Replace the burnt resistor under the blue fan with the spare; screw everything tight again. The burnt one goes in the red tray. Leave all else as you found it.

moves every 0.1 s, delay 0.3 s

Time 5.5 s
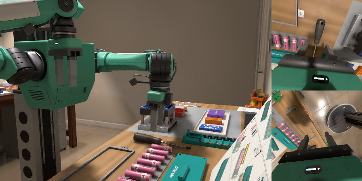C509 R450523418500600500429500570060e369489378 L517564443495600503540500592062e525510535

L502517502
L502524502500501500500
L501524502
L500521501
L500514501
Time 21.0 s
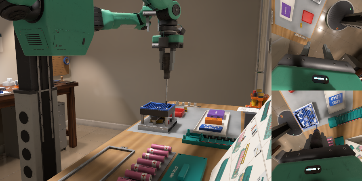C509 R532516476500600500583500444029e466410434 L524472570499600500402499518045e511445657

hold
hold
hold
hold
R499504499
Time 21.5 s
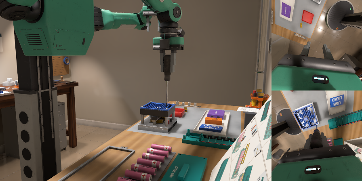C509 R532518476500600500585500447029e467412434 L524472570499600500402499518045e511445657

R499508500
R499509500
R498507499500496500500
R498504499500475499500
R498504499501453499500
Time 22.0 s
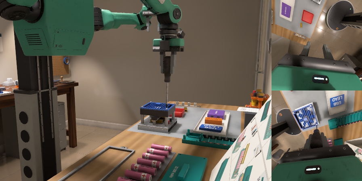C509 R532520476500600500585500447029e468413434 L524472570499600500402499518045e511445657

R498504499501442500500
R498504499501440500500
R498504499501440499500
R498504499501441499500e500518489
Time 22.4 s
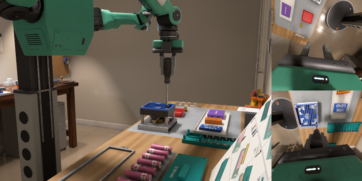C509 R532521477500600499598500481029e468416432 L524472570500600500402500518045e511445657

R498504499501440499500e500516491
R499504499501440499500e500517491
R499504499501440499500e500517491
R499504499502440499500e500516492
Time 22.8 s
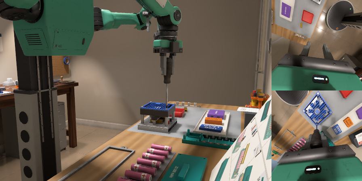C509 R532521477500600499577501564029e467423426 L524472570499600500402499518045e511445657

R499503499502440499500
R499502499501440499500
R499501500501441499500
R499501500502440499500
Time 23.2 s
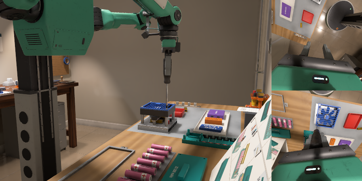C509 R532521476499600500487500599029e467429422 L524472570499600500402500518045e511445657

R499501499502440499500e499511495
R499501500502441499500
R499501500501440499500
R499500500501440499500
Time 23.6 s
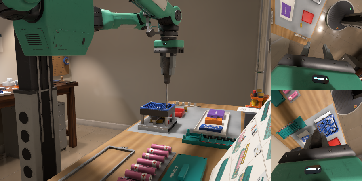C509 R532521476499600499421500561029e466434420 L524472570499600500402499518045e511445657

R499500500502441499500e500510497
R499500500502440499500
R499500500501440499500
R499500500501440499500e500507499
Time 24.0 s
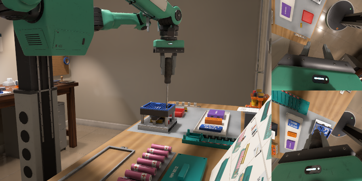C509 R532521476499600499406499467029e466438418 L524472570499600500402499518045e511445657

R499500500501440499500
R499500500501445499500
R499500500501465499500
R498500500501487499500
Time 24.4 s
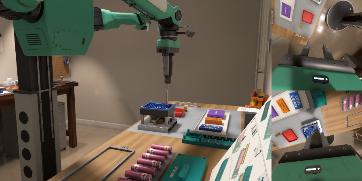C509 R532521476499600499467499406029e466441417 L524472570499600500402499518045e511445657

hold
hold
R499496500
R499492500500504500500
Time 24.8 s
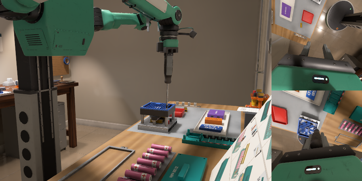C509 R532521476499600500509500400029e465442416 L524472570499600500402499518045e511445657

R499493500500524500500
R498497500500546500500e501492503
R498498499500557500500
R498498499500558500500
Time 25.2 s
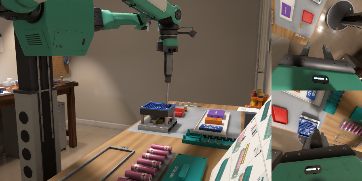C509 R532520476500600500507500400029e465441416 L524472570499600500402499518045e511445657

R498499499500558500500
R498499499499558501500
R498499499499559501500e503492506
R499499500499558500500
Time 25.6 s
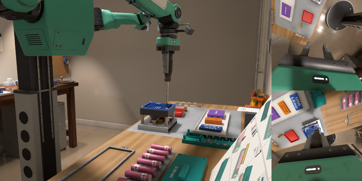C509 R532519476500600500435500424029e465438417 L524472570499600500402499518045e511445657

R498498500500558500500
R498499499500558500500
R498499499499559500500e502489507
R498499500499559500500
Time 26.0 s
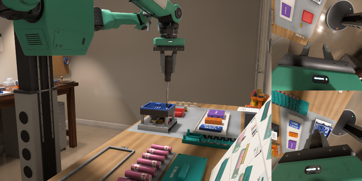C509 R532519476499600500401499513029e466434419 L524472570499600500402499518045e511445657

R498499500499559500500
R498499500499558500500
R498499499500558500500
R498498499500559500500e503490509
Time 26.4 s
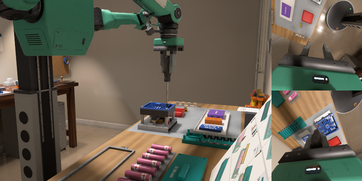C509 R532519476500600500439500579029e466430420 L524472570499600500402499518045e511445657

R499498499499558500500
R499499501499558501500
R499499501500559501500e503488512
R498499499499558500500
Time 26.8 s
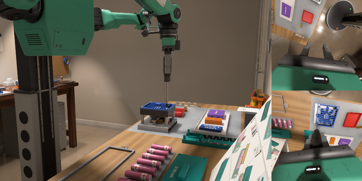C509 R532519476500600500523500597029e466425423 L524472570499600500402499518045e511445657

R498498499499558500500
R498499499499555500500e502493509
R499499500500535500500
hold
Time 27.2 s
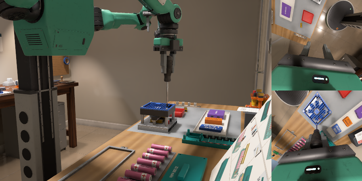C509 R532519476500600500594500535029e467417429 L524472570499600500402499518045e511445657

hold
R498499499500500500500
hold
hold
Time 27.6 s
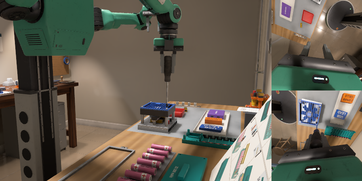C509 R532519477500600500600500494029e467416430 L524472570499600500402499518045e511445657

R498502500
R498505499500496500500
R499505499500476500500
R498502500501454500500
R498502500501443499500
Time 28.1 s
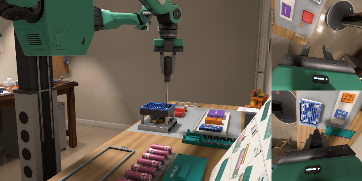C509 R532520477500600500600500494029e467417430 L524472570499600500402499518045e511445657

R498502499501441499500
R498502499501441499500
R499502499501441499500e500515492
R499501499501441500500
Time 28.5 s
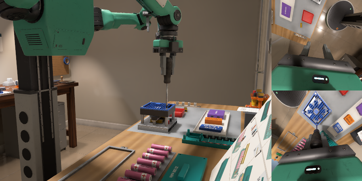C509 R532521476500600500574501567029e467424425 L524472570499600500402500518045e511445657

R499501499501441500500
R498501499501441499500
R498501499501441499500e500513495
R499501499501441499500
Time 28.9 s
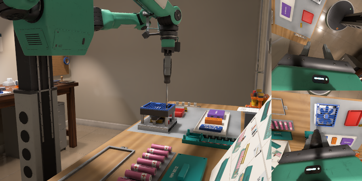C509 R532521476499600500507500600029e467428423 L524472570499600500402499518045e511445657

R499501499501441499500
R499501499501441499500e500512496
R499501500501441499500
R499501500501441499500e501508499
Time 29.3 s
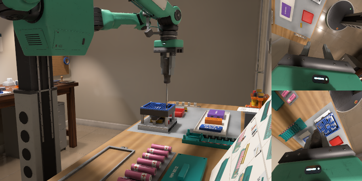C509 R532521476500600500427500568029e466433420 L524472570499600500402500518045e511445657

R499501500501441499500
R499501500501441499500
R499501500501441500500
R499501500501441500500
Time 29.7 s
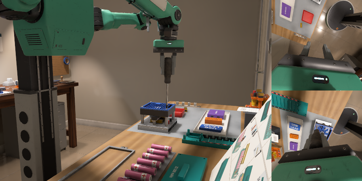C509 R532521476500600500401500487029e466436418 L524472570499600500402499518045e511445657

R499501500501441499500e500506499
R498501500501441499500
R499500500501445499500
R499496500501465499500
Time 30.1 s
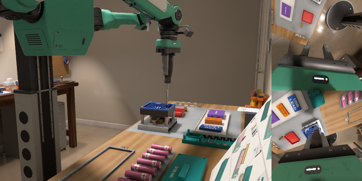C509 R532521476499600500457499410029e466440417 L524472570499600500402499518045e511445657

R499492500500491499500
R498493500500522500500
R498497500500546500500e502493504
R498499499499556500500
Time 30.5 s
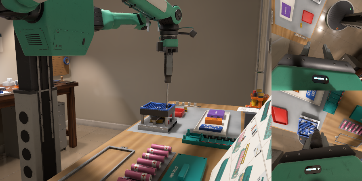C509 R532520476500600500508500400029e465442416 L524472570499600500402499518045e511445657

R498498500499558500500
R498499499500558500500
R498499499500558500500
R498499499500559501500e502494504
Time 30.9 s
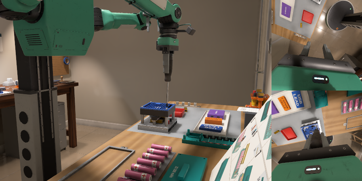C509 R532519476500600499443500418029e465439417 L524472570499600500402499518045e511445657

R498499500500558500500
R498498500499559500500
R498499499499558500500e502491506
R499499499500558500500
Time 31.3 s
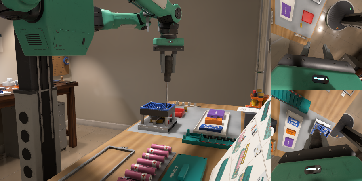C509 R532519476500600500400500492029e465436418 L524472570499600500402499518045e511445657

R498499500500559500500
R498499500499559500500
R498499500499558501500e503489509
R498498500500558500500
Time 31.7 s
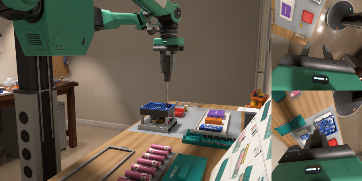C509 R532519476500600500439500579029e466431419 L524472570499600500402499518045e511445657

R498498500499558500500
R498499500499558500500
R499499500499558500500
R499499499500559500500e503487512
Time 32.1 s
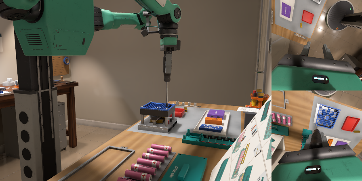C509 R532519476500600500522500597029e466426423 L524472570499600500402499518045e511445657

R498499499500559501500
R498498500499559501500
R499499500499555500500
R499499499500534500500
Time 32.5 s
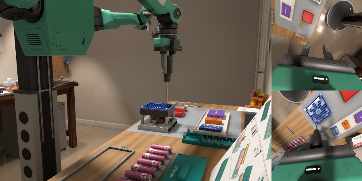C509 R532519476500600500589500545029e466420427 L524472570499600500402499518045e511445657

R498499499500512500500
hold
hold
R498502500
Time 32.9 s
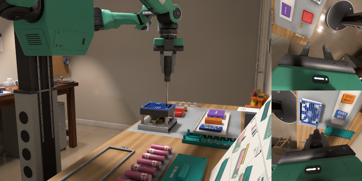C509 R532519477500600500600500494029e467416430 L524472570499600500402499518045e511445657

R499505500500496500500
R499505500501475500500
R498503500501453499500
R498502499501444499500
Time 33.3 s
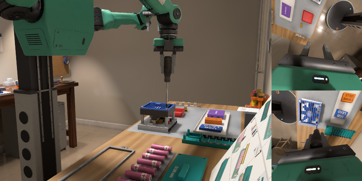C509 R532520476500600500600500494029e467416430 L524472570499600500402499518045e511445657

R498502499501442499500
R498502499501441499500e500516491
R499502499501441499500
R499501500501441500500
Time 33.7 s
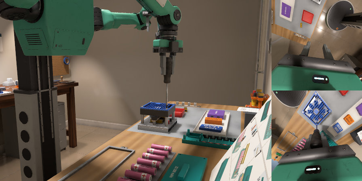C509 R532521476500600500581500558029e467421427 L524472570499600500402500518045e511445657

R499501499501442499500
R498501499501441499500e500513494
R498501499501440499500
R499501500501441499500
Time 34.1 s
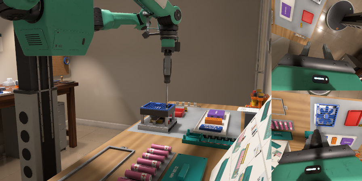C509 R532521476499600499496501600029e466429422 L524472570499600500402499518045e511445657

R499501499501441500500e500512496
R499501499501441500500
R499501499501441499500
R499501500501441499500e500510497
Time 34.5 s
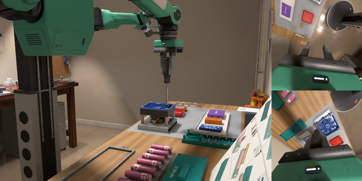C509 R532521476499600499420500560029e466433420 L524472570499600500402499518045e511445657

R499501500501440499500
R499501500501441499500
R499501500501441499500
R499501500501441499500e501509499
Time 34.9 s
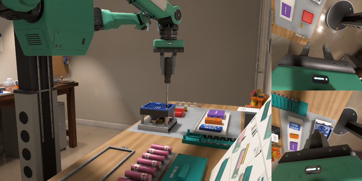C509 R532521476500600500401500487029e466436418 L524472570499600500402500518045e511445657

R499501500501441499500
R499501500501441499500
R499500500501445499500e501507500
R499496500501465499500
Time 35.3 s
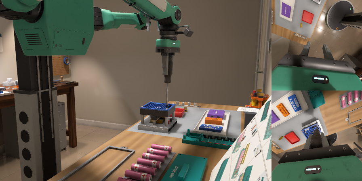C509 R532521476500600500448499415029e466439417 L524472570499600500402499518045e511445657

R499492500500491499500
R499493500500522500500
R498497500500546500500
R498499500499557500500e502494504
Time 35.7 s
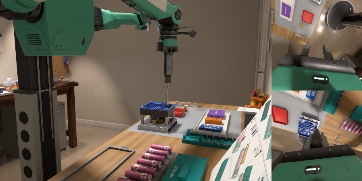C509 R532520476500600500507500400029e465441416 L524472570499600500402499518045e511445657

R498498500499559500500
R498498499500558500500
R498499499500558500500e501494503
R498499499500559501500
